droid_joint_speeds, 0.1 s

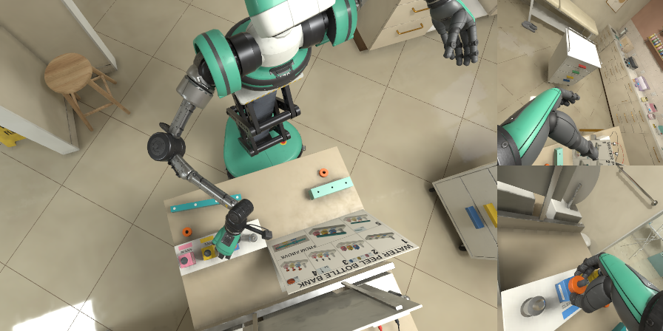R joints 42 57 -37 99 29 -94 81, 529 -410 118, 1 1 -100, 54 -84 0, 31, tips 15 23 124, 25 69 126, 6 68 125, -10 41 57, -22 40 52. L joints 52 117 2 133 -84 75 -26, 385 316 544, 86 -39 -34, -22 -87 44, 96, tips 15 12 123, 21 -106 124, 4 -106 125, -13 -107 122, -28 -104 102. Torso joints 294. Base. Camera 544 -348 1110, -24 12 -96, 45 89 0

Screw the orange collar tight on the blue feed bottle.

[-0.40, 0.65, 0.20, 0.11, 0.94, 1.52, -1.73, 0.65, 0.000, -0.011, 0.000, 0.000, 0.000, 0.000, -0.001, 0.012, 0.000, 0.000, 0.000, 0.000, 0.000, 0.000, 0.000, -0.01, -0.01, -0.02, -0.01, -0.02, -0.01, -0.01, 0.00, 0.000, 0.000, 0.000, 0.000, 0.000, 0.000, 0.000, 0.000, 0.000, 0.000, 0.000, 0.000, 0.000, 0.000, 0.000, 0.000, 0.000, 0.000, 0.00]
